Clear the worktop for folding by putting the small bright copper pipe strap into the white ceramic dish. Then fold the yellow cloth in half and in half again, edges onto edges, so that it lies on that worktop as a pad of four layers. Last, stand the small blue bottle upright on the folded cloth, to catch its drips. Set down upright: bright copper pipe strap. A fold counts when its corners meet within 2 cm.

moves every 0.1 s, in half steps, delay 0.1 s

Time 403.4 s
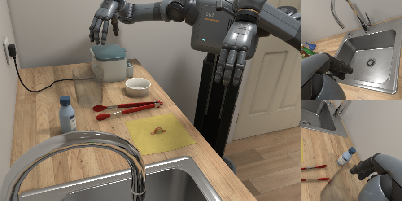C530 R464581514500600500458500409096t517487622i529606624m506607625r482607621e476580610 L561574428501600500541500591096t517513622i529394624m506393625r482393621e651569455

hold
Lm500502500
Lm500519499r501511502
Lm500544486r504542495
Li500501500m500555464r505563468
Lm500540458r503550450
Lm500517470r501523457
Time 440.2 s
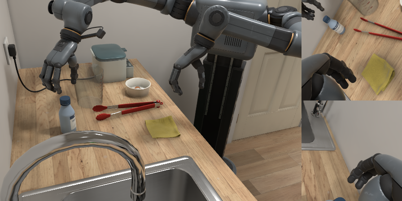C530 R438600444500600501450500413056t516510624i527583624m506583624r484582621e470542551 L542595444524596486596479517055t517490624i527417625m506417625r484417621e641564453

L548474461500452512500
L550478461500452514500
L552486459500452514500
L552490457500452514500
L552494459502454514500
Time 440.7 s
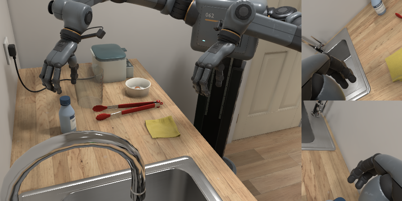C530 R438600444500600501450500413056t516510624i527583624m506583624r484582621e470542551 L555590433515599495580491559055t517490624i527417625m506417625r484417621e655564456

L554494459502454514500e549492514
R500500500 L554496459500452514500e545490515
L552494459500452512500e541496515
L547496464500456512500
L539496469500464510500
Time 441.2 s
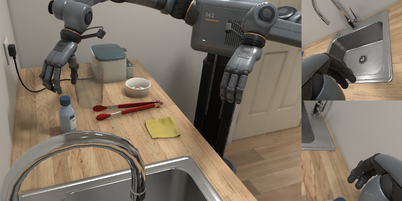C530 R438600444500600501450500413056t516510624i527583624m506583624r484582621e470542551 L569589423503600500549499587055t517490624i527417625m506417625r484417621e667563460

L523498482501480506500
hold
hold
L498500500500500498500
L500500500
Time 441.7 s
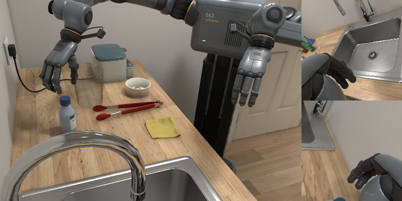C530 R438600444500600501450500413056t516510624i527583624m506583624r484582621e470542551 L572589421500600501541499591055t517490624i527417625m506417625r484417621e669563461

hold
L498502502500504500500
L486510511500520498500
L473518521499538494500
L467524524499548494500
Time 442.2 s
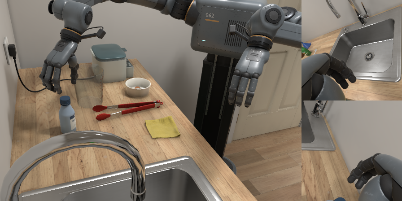C530 R438600444500600501450500413056t516510624i527583624m506583624r484582621e470542551 L569591423503600500553498585055t517490624i527417625m506417625r484417621e668564460

L465524524499550494500
L465524524499550494500
L467522524499548494500
L467524524499548494500
L465524524499548494500
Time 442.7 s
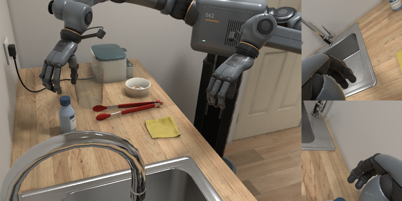C530 R438600444500600501450500413056t516510624i527583624m506583624r484582621e470542551 L560597429508600497585495552055t517490624i527417625m506417625r484417621e664567459

L465524524499550494500
L467522524499550494500
L467524524499548494500
L466524526499548494500
L467524524499550494500e458502491
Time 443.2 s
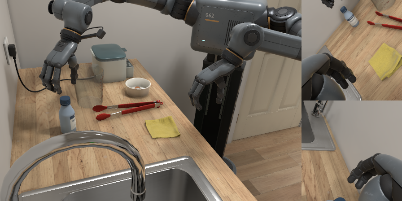C530 R438600444500600501450500413056t516510624i527583624m506583624r484582621e470542551 L551604435511599491599489508055t517490624i527417625m506417625r484417621e655570456

L467522524499550494500
L467522524499548494500
L467524524499548492500
L467524524499548492500
L467526524499550494500
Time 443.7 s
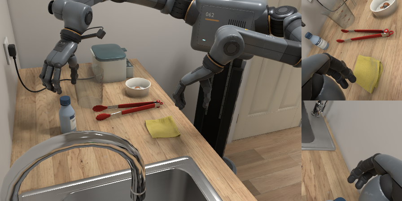C530 R438600444500600501450500413056t516510624i527583624m506583624r484582621e470542551 L541610441512598485592483464055t517490624i527417625m506417625r484417621e642571454

L469526523499550494500
L471528523499548494500
L473530521497548494500
L475532520499550494500
L475534518499550492500
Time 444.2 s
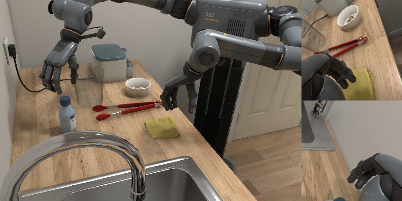C530 R438600444500600501450500413056t516510624i527583624m506583624r484582621e470542551 L533618447510597479564478427055t517490624i527417625m506417625r484417621e627573455

L477534518499548492500
L478538516499548494500
L480538515499550494500
L482536513497548494500
L486534511497542494500
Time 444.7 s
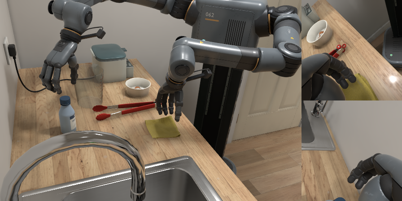C530 R438600444500600501450500413056t516510624i527583624m506583624r484582621e470542551 L527628451505597475524475406055t517490624i527417625m506417625r484417621e612575459

L493520507499524496500
L498506502
hold
hold
L500500500
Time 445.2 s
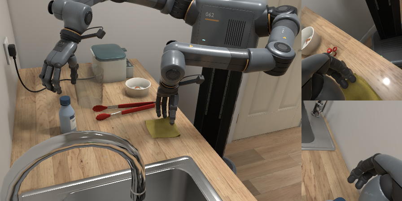C530 R438600444500600501450500413056t516510624i527583624m506583624r484582621e470542551 L526631451504597475513474404055t517490624i527417625m506417625r484417621e608576461

hold
L498502500
L498506500
L500508502e498494498
L501508504e502500500
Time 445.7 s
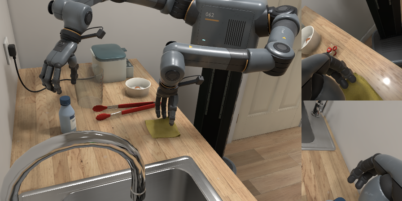C530 R438600444500600501450500413056t516510624i527583624m506583624r484582621e470542551 L526632452504597475513474404055t517490624i527417625m506417625r484417621e608575461

L499508506498498502500e506506499
L500510510500496502500e506506499
L501510508500496500500
L502510510500494500500
L502508510500494500500
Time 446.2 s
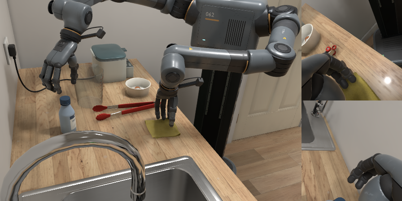C530 R438600444500600501450500413056t516510624i527583624m506583624r484582621e470542551 L526635454504597474517474405055t517490624i527417625m506417625r484417621e609577461

L501508508500496500500
L499506508
L501502504500498500500
hold
L500500500
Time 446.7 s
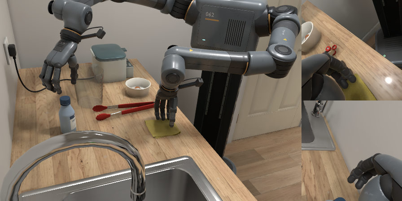C530 R438600444500600501450500413056t516510624i527583624m506583624r484582621e470542551 L526636455505597474519474405055t517490624i527417625m506417625r484417621e610578461

hold
L500502500
L500504500
L500506502
L500506502
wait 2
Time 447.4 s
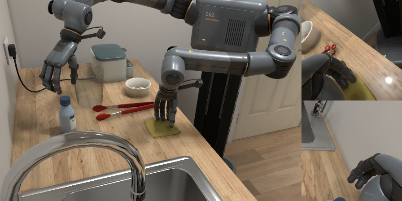C530 R438600444500600501450500413056t516510624i527583624m506583624r484582621e470542551 L526637455505597474519474405055t517490624i527418625m506418625r484417621e610578461

L500498500
L500492502
L500484502
L502474500
L502468498
L502468498
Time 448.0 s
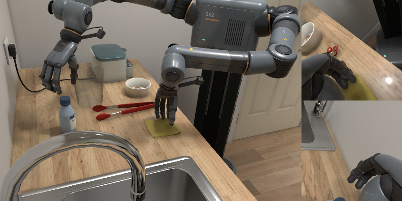C530 R438600444500600501450500413056t516510624i527583624m506583624r484582621e470542551 L526633455505596474519474405055t517490624i527418625m506417625r484417621e610576460

L502476498
hold
hold
hold
R498518502
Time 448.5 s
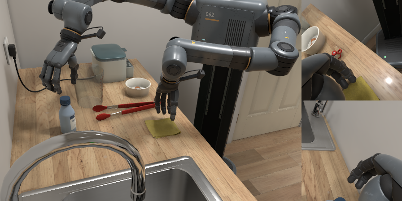C530 R438600444500600501450500413056t516510624i527583624m506583624r484582621e470542551 L526629455505597474519474405055t517490624i527418625m506417625r484417621e610575460

R496536503500502500500 L500498500
R496546503
R496544501
R500540500
R500534500
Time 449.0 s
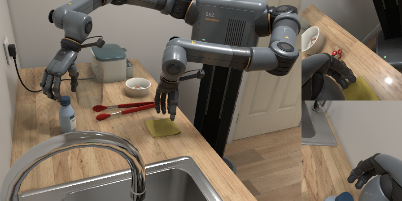C530 R437609445500600501450501414056t516510624i527583624m506583624r484582621e469545550 L526629455505597474519474405055t517490624i527418625m506417625r484417621e610575460

R500520500
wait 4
R502498500
hold
hold
R500498502
hold
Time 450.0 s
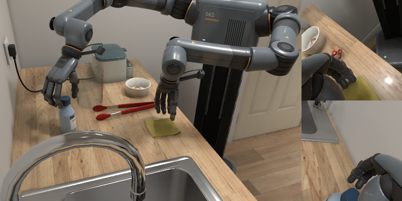C530 R438613445500600501450500414056t516510624i527583624m506583624r484582621e469546550 L526629455505597474519474405055t517490624i527418625m506417625r484417621e610575460

hold
Rt500504499i499495500m500495500r500495500 L509476494502492502500
L518452487504484501500
Rt500505500i499495500m500495500r500495500 L532430474505478503500
Rt500504500i500495500m500495500r500495500 L545416466507474503500e553466477
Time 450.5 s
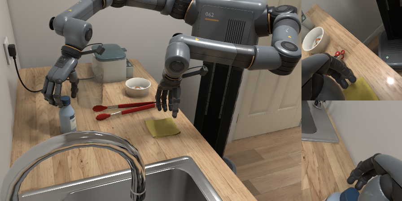C530 R437613445500600501450500414048t517514623i526578624m506578624r485578621e469546550 L529622453506597477527476407055t517489624i527418625m506417625r484417621e616572457

Rt500504500m500495500r500495500 L558416456509470505500
Rt500504500i500496500m500495500r500495500 L568422446509468505500
Rt500504500i500496500m500495500r500495500 L579436438509468503500
Rt500504500i500496500m500495500r500495500 L584446435507468503500
Rt500504500i500497500m500495500r500495500 L588452433507468503500
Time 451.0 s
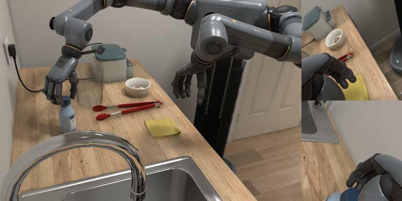C530 R438613445500600501450500414035t517520623i526572624m506571624r485571621e469547550 L547602440507599485553483417055t517489624i527418625m506417625r484417621e636566453

Rt500504500i500497500m500495500r500495500 L588456433509468503500e573482502
Rt500504500i500497500m500495500r500495500 L581460438509470503500e566478505
R500500500t500499500i500497500m500501500r500495500 L574462443507472503500
Ri500497501r500495500 L558470456504478501500
Ri500497501r500494500 L539480469502486502500
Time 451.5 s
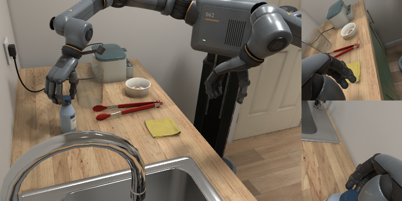C530 R438613445500600501450500414029t517522624i525567624m506568625r486563621e469547550 L569591424507600493574491434055t517489624i527418625m506417625r484417621e653562455

Ri500496500r500494500 L520490485502494500500
Ri499493500r501494500
Rr501494500
Rt500505500i500498499m500499500r500504500
Rt501511498i500497498m500498499
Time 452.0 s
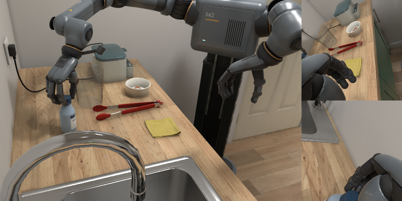C530 R438613445500600500450500414028t516520624i525562626m506568625r487554621e469547550 L572589421507600495577491437055t517489624i527418625m506417625r484417621e654561455

Rt501514498i500496498m500497499
R500502500i499493498m500497499
Rt501512497i499491497m500496499
hold
Rt502513497i499489497m500494499r500498500
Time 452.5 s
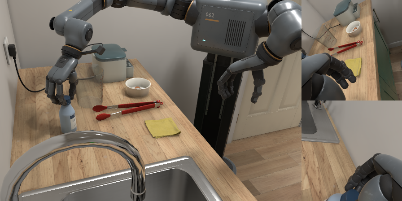C530 R438613445500600501450500414024t516525623i525563625m506568624r486560621e469547550 L572589421507600495577491437055t517489624i527418625m506417625r484417621e654561455

Ri499490497
hold
R502492502
R506474501
R518452501
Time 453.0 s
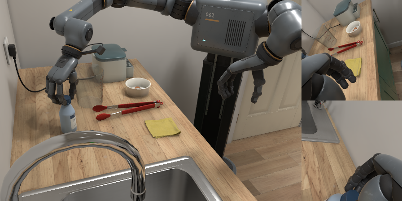C530 R438612445500600501450501414024t516524623i525562625m506567625r486558621e469546550 L572589421507600495577491437055t517489624i527418625m506417625r484417621e654561455

R537436504498498500500t502515497
R564436508500492500500
R593454511500484500500t502517496i499489497m500494498
R609476512500478500500t502519495i499488496e502474524
R615490511502474500500t502520495m500493498e503478518
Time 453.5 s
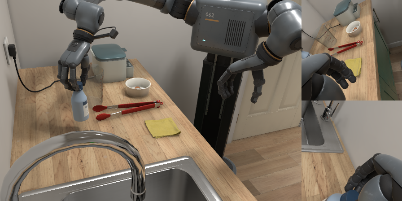C530 R454599446500600500457500410023t516525623i525562625m506567625r486558621e469538557 L572589421507600495577491437055t517489624i527418625m506417625r484417621e654561455

R617498509502474500500i499488496e502486510
R617500511500474500500m500493497e503490504
R617498511500474498500e503490504
R617498511502476498500
R617500511502476500500
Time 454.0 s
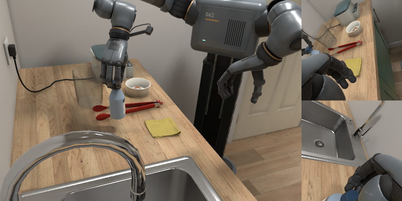C530 R486598449500600500480500402023t516525623i525562625m506567625r486558621e470535558 L572589421507600495577491437055t517489624i527418625m506417625r484417621e654561455

R615504511500474500500
R611508512500478498500
R601516509500484498500
R578524507500490500500e511492468
R552530506
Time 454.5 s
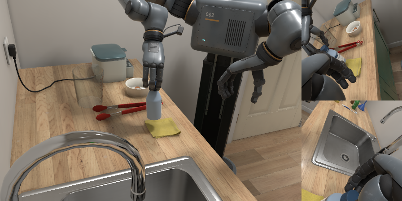C530 R515601452500600500498500400023t516525623i525562625m506567625r486558621e472534551 L572589421507600495577491437055t517489624i527418625m506417625r484417621e654561455

R529526503
Rt504519495
hold
hold
hold
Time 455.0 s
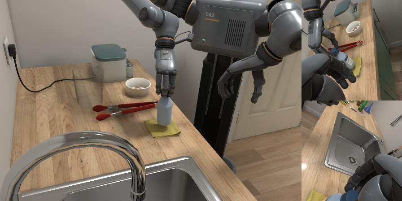C530 R520605452500600500499500400023t517525624i525562625m506567624r486558621e473534548 L572589421507600495577491437055t517489624i527418625m506417625r484417621e654561455

hold
hold
hold
R500502500
R500506500
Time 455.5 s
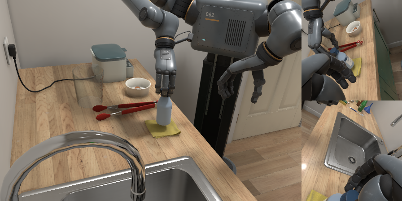C530 R520605452500600500499500400023t517525624i525562625m506567624r486558621e473534548 L572589421507600495577491437055t517489624i527418625m506417625r484417621e654561455

R500510502
R500510502
R502510500
R502510500
R500512500
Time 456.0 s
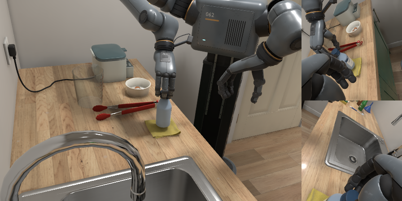C530 R520608452500600500499500400023t517525624i525562625m506567624r486558621e473535548 L572589421507600495577491437055t517489624i527418625m506417625r484417621e654561455

R500512502
R500510500
R500510500
R500510500
R500510502
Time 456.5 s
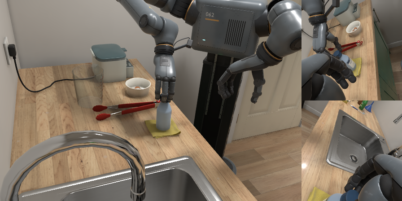C530 R520611452500600500499500400023t517525624i525562625m506567624r486558621e473536547 L572589421507600495577491437055t517489624i527418625m506417625r484417621e654561455

R500508500
R500498500
hold
hold
Rt502520495
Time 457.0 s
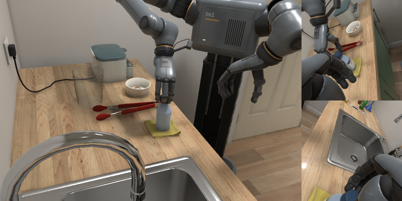C530 R520612452500600500499500400023t517525624i525562625m506567624r486558621e473536547 L572589421507600495577491437055t517489624i527418625m506417625r484417621e654561455

hold
hold
Rt501515496i499491497m500495498
Rt501505499i500497499m500498499
Rt500499500i500501500m500501500r500501500
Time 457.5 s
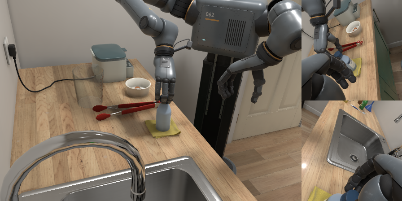C530 R520612452500600500499500400023t516525624i525562625m506567624r486558621e473536547 L572589421507600495577491437055t517489624i527418625m506417625r484417621e654561455

Rt501499500i500501500m500501500r500502500
Rt500499500i500501500m500502500r500503500
Rt500498500i500502500m500502500r500503500
Rt500495500i501507500m500505500r499507500
Rt500490500i501514500m500510500r499515500
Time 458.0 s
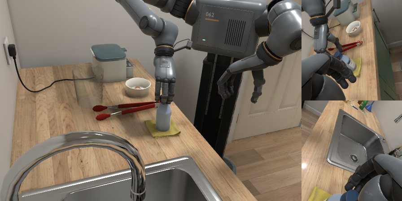C530 R520612452500600500499500400029t517522624i525565625m506570625r486562621e473536547 L572589421507600495577491437055t517489624i527418625m506417625r484417621e654561455

Rt500489500i501515500m500512500r498519500
Rt500493500m500508500
hold
hold
hold
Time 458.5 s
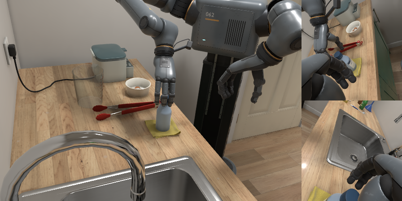C530 R520612452500600500499500400054t516511624i527581625m506582625r484582621e473536547 L572589421507600495577491437055t517489624i527418625m506417625r484417621e654561455

hold
hold
R500498502
Rt500501500
R500498500
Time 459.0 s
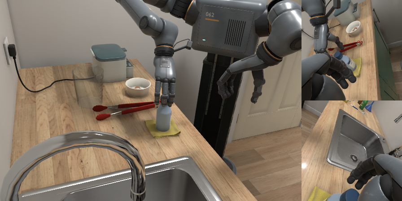C530 R520611453500600500499500400054t516511624i527582625m506582625r484582621e472536547 L572589421507600495577491437055t517489624i527418625m506417625r484417621e654561455

R500496500
R500492500
R500486500
R500468502
R499450504
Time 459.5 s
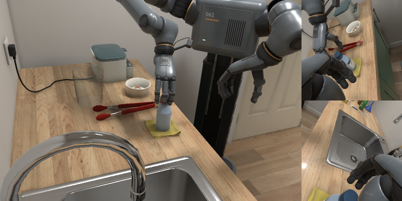C530 R520609452500600500499500400053t517512624i527582625m506582625r484582621e472535548 L572589421507600495577491437055t517489624i527418625m506417625r484417621e654561455

R485436517
R469434534
R454450552
R444470564
R440480567
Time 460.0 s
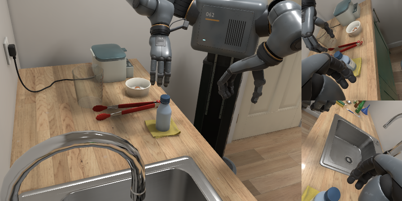C530 R513594461500600499499499400053t517512624i527582625m506582625r484582621e470533565 L572589421507600495577491437055t517489624i527418625m506417625r484417621e654561455

R443482562
R454486550
R467490536
R483494519
R495498505
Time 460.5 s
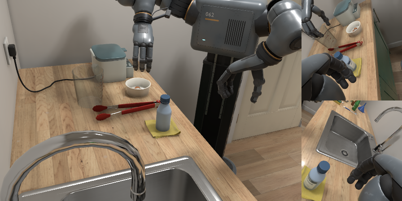C530 R500590474500600499499499400053t517512624i527582625m506582625r484582621e470535582 L572589421507600495577491437055t517489624i527418625m506417625r484417621e654561455

hold
hold
hold
hold
hold
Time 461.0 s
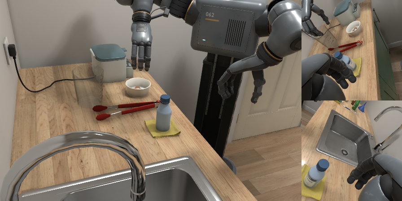C530 R500590474500600500499500400053t517512624i527582625m506582625r484582621e470535582 L572589421507600495577491437055t517489624i527418625m506417625r484417621e654561455

hold
hold
hold
hold
hold
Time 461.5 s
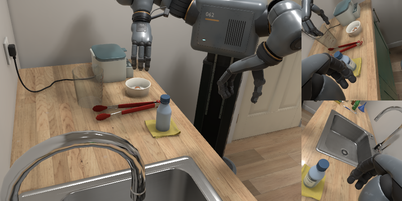C530 R500590474500600500499500400053t517512624i527582625m506582625r484582621e470535582 L572589421507600495577491437055t517489624i527418625m506417625r484417621e654561455

hold
hold
hold
hold
hold
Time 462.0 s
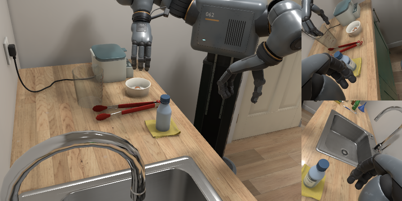C530 R500590474500600500499500400053t517512624i527582625m506582625r484582621e470535582 L572589421507600495577491437055t517489624i527418625m506417625r484417621e654561455

done
